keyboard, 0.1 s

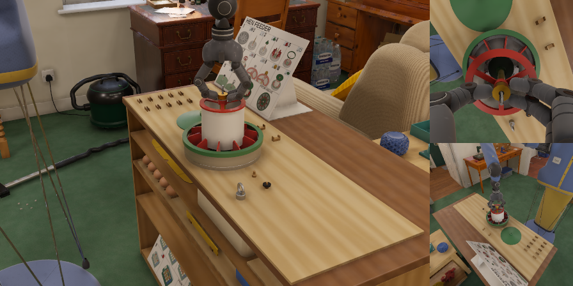R 19 524 1305, 0 100 0, 100 0 -8, 25, tips 0 -25 158, 15 22 160, -15 23 160. Base. Camera 706, 0 46 89, 100 1 0

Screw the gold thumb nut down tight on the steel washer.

> x4 thumb 0 -5 0 index 0 -2 0 middle 0 -2 0
